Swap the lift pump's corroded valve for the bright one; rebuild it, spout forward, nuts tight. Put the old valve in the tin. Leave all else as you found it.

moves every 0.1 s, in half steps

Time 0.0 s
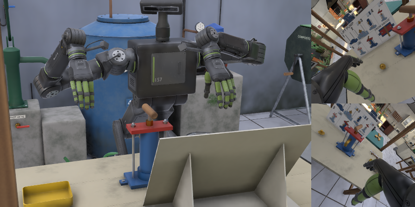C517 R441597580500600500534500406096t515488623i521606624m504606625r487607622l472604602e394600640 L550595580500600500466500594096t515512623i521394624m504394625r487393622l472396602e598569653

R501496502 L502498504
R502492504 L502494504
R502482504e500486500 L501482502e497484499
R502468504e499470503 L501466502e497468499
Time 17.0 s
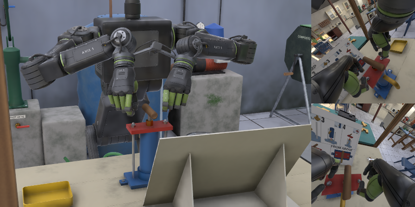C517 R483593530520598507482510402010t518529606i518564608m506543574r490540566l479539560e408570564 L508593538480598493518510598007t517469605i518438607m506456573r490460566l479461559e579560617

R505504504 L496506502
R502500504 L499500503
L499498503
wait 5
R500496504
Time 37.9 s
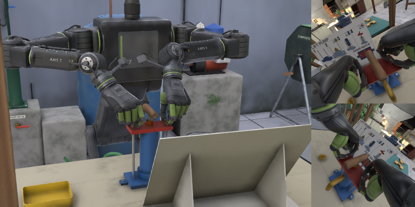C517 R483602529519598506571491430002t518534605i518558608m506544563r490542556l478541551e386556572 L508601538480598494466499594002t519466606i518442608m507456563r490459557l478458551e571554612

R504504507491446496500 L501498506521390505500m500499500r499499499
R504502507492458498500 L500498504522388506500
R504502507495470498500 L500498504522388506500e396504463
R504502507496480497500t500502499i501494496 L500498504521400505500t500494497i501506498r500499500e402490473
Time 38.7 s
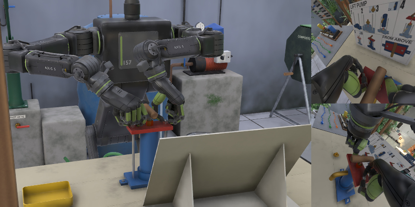C517 R483603530520598507591484461005t517533605i518560608m506545562r490542556l478542551e387559571 L508602539480598494404482522004t519467607i518441607m507455563r491458556l478458551e547551602

R500500504503514501500 L504498503481590494500
R499500503505528502500t501496501 L503498501479604495500t499501499i499497500m500501503r500501502l500502502e590498533
R497500504507542505500i500501500 L501498502478608494500m500502507r500501506l500501503
R499500503509554504500t501497501 L498498501478606494500m500502507l500501504e582506542
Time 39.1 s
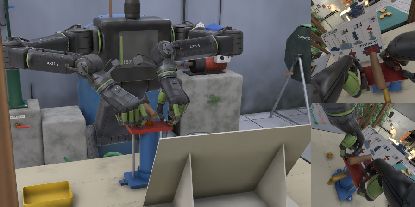C517 R483603530519598507582488444009t517530605i518563608m506545562r490542556l478542551e386557572 L508601538481598494443494582010t518471607i518436607m507456566r490460558l478459552e565551609

R500500504511564503500e508504493 L499500503482594496500i500499500m499501507l500501503
R499498503514574504500t500498501 L500496500483582498500m499500505r500500502l501502504
R501496502515584503500 L500496500483576498500r500500502l501501504
R501496502516596505500 L500498500485572497500r500500502l501501503
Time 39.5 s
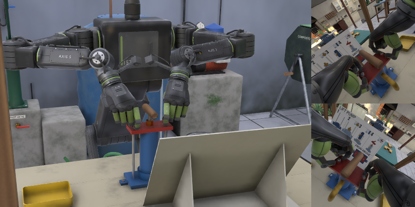C517 R483603530520598507535500406012t517528606i518564608m506545562r490542556l478542551e389556570 L507602538481598494511509599009t518471607i518435608m506457573r490460563l479461558e577554616

R501496502517604507500t500501500i500501500m500499502r500499502l500499501 L503496501487564498500r500500502
R501494502520610507500t500502500m500499504r500498502 L503496501490550499500r500500502l500500501
R499494503520610507500t500504501i500495500m500499512r500498510l501497509e598488467 L500496500491536500500t499495499i500505500m500499501r500500502l500500501e506506503
R498496505521610509500t500504501m500499510l501498508 L498498501493526499500
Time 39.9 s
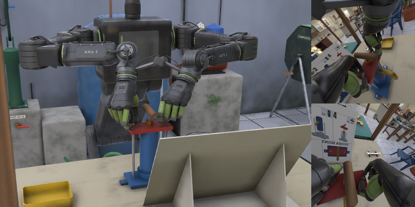C517 R482603530521598506457515411007t518530606i518562608m506543570r490540562l478539556e406555563 L507601538480598493543515589007t517469606i518437608m506457574r490460566l479461559e580556618

R499498507518592508500t500504501e586482483 L501498502496516500500t500496500
R501498506512554505500t500503500i501495500e551476493 L500500504498508501500t500498500i500505500
R500498504504520503500t500501500i501495501 L499496503i500505500
R497498504t500499499i500499499 Lt500501500i500501500
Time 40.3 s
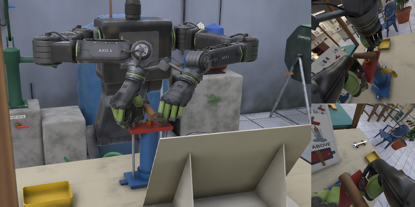C517 R483603531520598506429519432003t518533607i519558609m506543574r490540566l479539559e417551561 L508602538480598493548516586002t517466606i518440609m506456574r490460566l479461560e581558619

R499498503498486501500t500503497i500496497m500500498r500500498l500500498 Lt501500499i501503498m500500499r500500499l500500499
R502500504495458498500t501507496i501494495m500500497r500500497l501500497 Lt501496497i501505496m500500497r500500497l500500497
R501498502488428495500m500500497 L500498504502494499500t501493496i501507496l501500497
R501498502483406493500t501507497i502491496m500500497r500500497l501501497 L500498504503484501500m500500497r500500497
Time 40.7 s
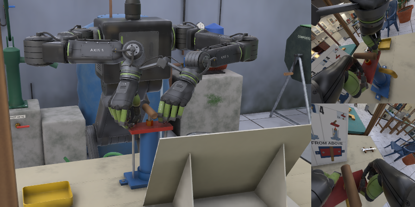C517 R482603530520598507460515410002t518534605i518558608m506543571r490540563l479539557e411552562 L507601538480598493545515588002t518466605i518441608m506456571r490460563l479461557e581557619

R503500501478394494500m500500497r500500497 L500498504505472502500t501493497i502509496m500500497r500500497l501499497
R504500503478390494500m500500497l501501498 L502498504510458501500m500500497e493478495
R504502503481392494500i501490495m500500497r500501497l500500498 L502500504513442502500m500500497r500500497e484488488
R505502504481402494500 L502500504514424506500m500500497r500500497l500500498e472504478
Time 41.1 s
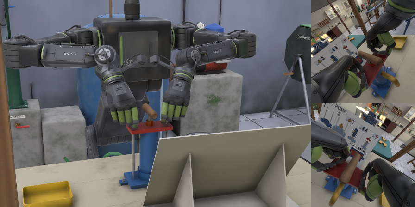C517 R482602530519598507536500407001t518535605i518558609m506543567r490541560l479540554e392555568 L508601538480598493512509599002t518466606i519442608m506456568r490460560l479460554e579554617

R505502504483410493500t501506498m500500497r500501497l500500498 L503500505517412507500t501492497m500500497l500500498
R505504504486418494500 L501500506519402506500
R503504505488428495500i502490494m500500497r500501498l500501498 L501500506521396505500m500500497r500499498l500499498
R503504505489442497500 L501500506522392506500
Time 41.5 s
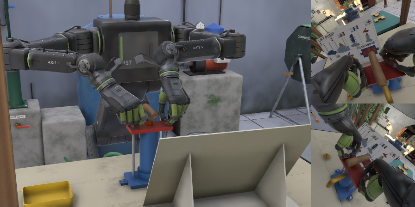C517 R483602529520598507580488442001t517535605i518559609m506543564r490542557l478540552e386558572 L508601538480598493443494582001t518466606i519442608m506456564r491459558l479460552e568554610

R503502505492456498500e504510498 L501500506523390506500e401484456
R504502507495470498500t501505499m500501499r500501499l500501499 L500500504523388506500t500492495m500499499r499499499l500499499
R504502507496478497500 L500498504521394505500
L500498504514430504500e432500484
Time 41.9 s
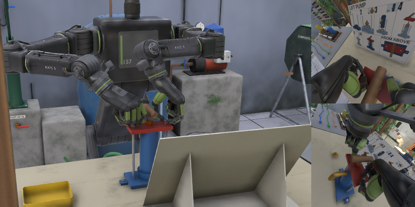C517 R483602529520598506590484460002t517534606i518558608m506544563r490542556l478542551e387559572 L508601539480598493403482518002t518466606i519443607m506455563r490458556l478458551e548552602

L500498504505470502500t501491495r500498499
L500498504502492499500
Lt501492496i500506497
Lt501495497i500503499
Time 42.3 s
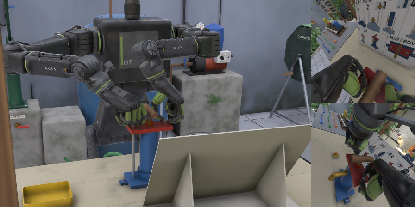C517 R483602529520598506590484461001t517535606i518558608m506544563r490543556l478542551e387560571 L508601539481598493402482511002t518466607i519443607m506455563r490457556l478458551e544552602

Lt501496497l500500501
Rt501504498i502493496 Lt500497498i500502499r500500501
R501500506t500501500i500497499 Lt500499500i500501500r500500501l500500501
R500500504t500499500i500501500 L502500504498504501500t500501500i500499500r500500499l500500499
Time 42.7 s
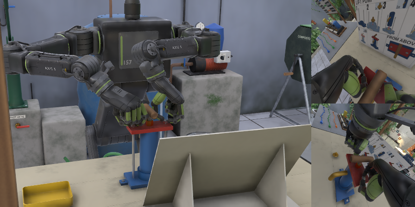C517 R483602529520598506590484461002t517534606i519558608m506544563r490543556l478542551e387560572 L508601539481598493402482511002t518466606i518442607m506455563r490457556l478458551e544552602

Rt500496502i499503500 L502500504493530499500t500504500i500497500r500500499l500500499
R502500504503502501500t500494502i499505500 L502500504489560497500t500506500i500495500
R502500504503510501500 L503498501484584495500t500504500i499496500
R502502504505524502500e498486501 L504498500479600495500i499496500m500501503r500501502l501501502e587496530
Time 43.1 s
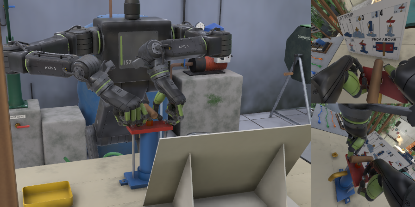C517 R483602529520598506588485456008t517531606i518563608m506544563r490543556l478542551e387560571 L507602538480598494419487557010t518471606i518438608m506455563r490457555l478458550e555552604

R500502504508538502500t500496500 L503498501478608494500m500500506r500502506l501502503
R500502504511552503500 L501496502477610494500m500500506r500501504l500501504
R500500504514566504500e507506496 L501498502479598495500m500500506r500503504l500501503e571516539
R502498504514576504500t501497500 L501498502482584496500m500501505r500501505l501501506
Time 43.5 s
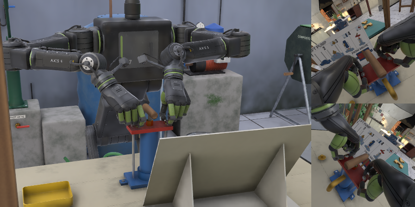C517 R483603530520598507564493424011t517528606i518563608m506544563r490543556l478542551e386558572 L508602538481598494481503598010t518471606i518435608m506456570r490460561l478460555e572553613

R501498502514586506500t501498500 L500498500485578497500t499499500
R501496502516596505500 L500496500485574497500m500500502
R501494502519604506500t500502501i500501500m500499503r500499502l500499502 L501496502486566499500m500500502r500500502
R499494503519610506500m500499506r500500503l500499504 L501496502488552499500e514508509
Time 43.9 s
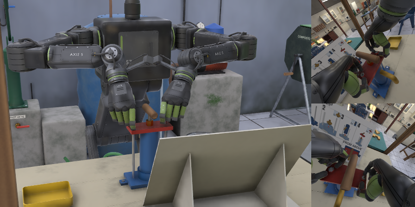C517 R483603530520598507509506401012t518527606i518563608m506544563r490542556l478541551e396557567 L507601538481598494527512596010t517471606i518435608m506457573r490460565l479461559e580556618

R499494503520612507500t500504501i501495500m500499511r500498510l501498509 L503498501493538499500t500495500i500505500
R498496505520612507500t500505500e603488472 L500496500493526499500e502506499
R498496505518596508500t500505500e588484482 L501498502496518500500e499506498
R500496504510558506500i500495500 Li500505500
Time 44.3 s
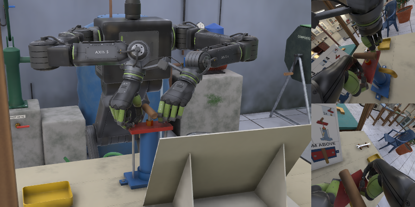C517 R482603531520598507433519428004t517532607i519559608m506543574r490540566l479539560e415555561 L508602538480598493548516586003t517466607i518440608m506457574r490460566l479461559e581557619

R500496504504524503500t500501500i499500500 Li500505500
Rt500500498i500497498m500501499r500500499l500500499 L497496504t500499500i500500499
R499498503498490501500t500503497i501495496m500500497r500500497l500500497 Lt500501500i500502499
R501498502493462499500t501506496i502492495 Lt501498498i501504497m500500499r500500499l500500499
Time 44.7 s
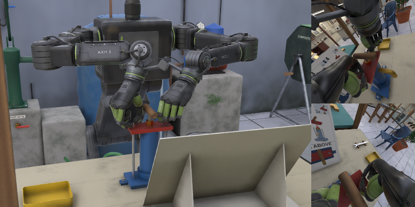C517 R482603531519598506434518427002t517533605i518558607m507543572r490540564l479539558e417554561 L507601538480598493548516586002t517466607i518441608m506457574r490460566l479461559e581557619

R503498501486432496500m500500497r500500497l501500497 L501498502500496500500t501494497i501508497m500500497r500500497l500500497
R503498501483408493500t501506498i502491496m500500497r500500497l501501498e421504518 L501500502503486501500t501493496i502509496
R504500500481394494500i501490496m500500497r500500497l501501498 L500500504505472502500m500500497r500500497
R504500500479390495500i501490495m500500497r500500497l500500498 L500500504508458502500t501492496i502509495m500500497r500500497l501499498
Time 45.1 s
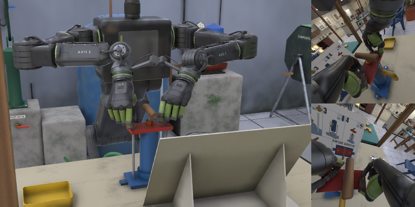C517 R482602530519598507497508400001t517534605i518558608m507543569r490540561l479540555e402555565 L507601538480598493535514593001t517466606i519442608m506457571r490460562l479461556e580555619

R505502502478392494500m500500497r500500497l500500498e421514534 L502500504511444503500m500500497l501499498e483500486
R505504502481400494500 L503500505516426505500m500500497r500500497l501499498e475516479
R505504504484408495500m500500497r500501497l500501498 L503500505519412506500m500500497r500500497l500500498
R505504504486416496500 L503500505519402506500
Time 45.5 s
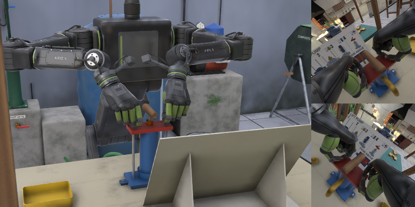C517 R482602529519598506557494418001t517534605i518558608m507543566r490540559l479540553e388557571 L507601538480598494489504599001t518466606i519442608m506457567r491460560l479460554e575556615

R505504504486424496500 L503500505521394505500m500500497r500499498l500500498
R505504504488440495500m500501498r499501499l500501498 L503500505522390506500e412476454
R505502504493458495500 L503500505522388506500
R506502506496470497500 L501498506523388506500m500499498r499499499l500499499e395490461
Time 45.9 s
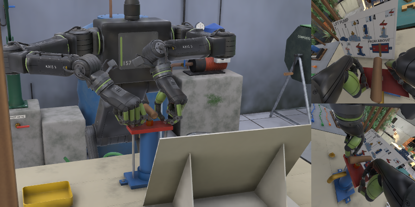C517 R483602529520598506586485452002t517534605i518558608m507544563r490542557l478542551e386560572 L508601538480598492421488561001t518466606i519443607m506457564r491459558l479460552e559553606

R506502506497478499500t501504499i502492496r500501499 L500498504523396506500t500494497i500506498m500499499e398490471
Rt500501500i500497499r501500500 L500498504514430504500t500498499i500502499r500500499
R504504507t500499500i500501500m500500501l500500501 Lt500501500i500499500m500501501r501501501l500501501
Rt500497499i499504500r500499501 L502500504497522499500t500504501i500497500
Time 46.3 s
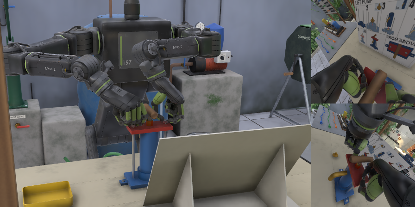C517 R483602529520598506590483461003t517533606i518558608m507544563r491542556l478542551e387561571 L508601539480598493403481515002t518467606i519442607m506456564r491459557l478460552e545552602

Rt500495499i499506500 L502500504489560497500t500506501i500495500
R502500504504510503500 L504498503481586494500e576488523
R499498503505524502500 L502498504478602494500t500501499i500496500m500500502r500500501l501500501
R500498504508540502500t500498501 L501498502478610494500i499498500m500500506r499501502l500500502
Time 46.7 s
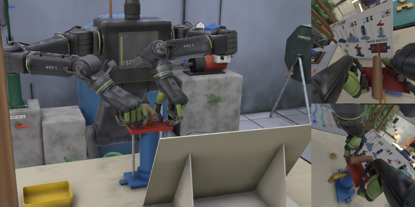C517 R483603529520598507585486450010t517529605i518564608m507544564r490541557l478542552e387560572 L508602539481598493432491573010t518472607i519437607m506457565r491460559l479460553e560550606

R499498503509552504500t500498501e499478498 L500498500478608494500i499498500m500500506r499499505l500500504e586514542
R499498503512562505500 L500496500479596495500m500500506r499500504
R499498503514572504500 L499496503482584496500m500499504r500500503l500500503
R499496503514582504500 L499498503485578497500m500499503r500500502e543514529
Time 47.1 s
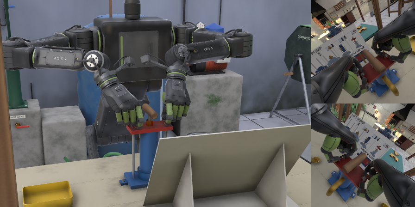C517 R483603530520598507553496415012t517528606i518564608m507544564r490541557l478542552e387557571 L507601538481598494494505600010t518471606i518435607m506457572r490460563l478460557e575553614

R499496503516592505500 L500496500485574497500r500500502l500500502
R501496502519602506500t500502500i500501499m500499504r500500502l501498502 L500496500486566499500m500500501r500500502
R502496504519608506500m500500506r500499506l500499503 L501498502488552499500m500500501r500500502
R500494504520612507500t501504501i501495500m500499510r500499509l501498508 L503496501490540499500t500495500i500504500l501501501
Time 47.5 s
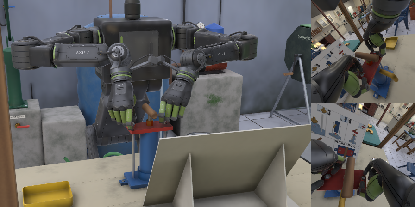C517 R482603530521598506480510403010t517529606i518565608m507544568r490540561l478540554e400555565 L507601538481598493537514592010t518471606i518435607m506456574r490460565l478460559e580556618

R499496507523612508500t500504500 L503496501493528499500
R499496507520598507500t500504500e590486481 L501498502496518500500i500504500
R501498506512562505500t500503500i500495500l500500501e559474491 L499498503498510501500t500498500i501504500
R500496504506526503500t500500501i500495500 L497496504500504500500i501504500e498494496
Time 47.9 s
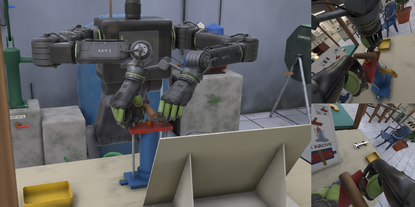C517 R483603531520598506430518431003t517533606i518558608m507543574r490540566l479539560e417552561 L508601538480598493548516586003t518466606i518440608m506456574r490460566l479461559e581558619

Rt500498500i500499499 Lt500501500i501505500e497496499
Rt500501498i501497497m500500499r500500498l500500499 Lt500501499i500502499
R502500504500500500500t501505496i502494495m500500497r500500497l501500497 Lt500497497i500504497m500500498r500500498l500499498
R502498504t501508497i502493496 L502500504t501493496i501506496m500500497r500500497l500500497
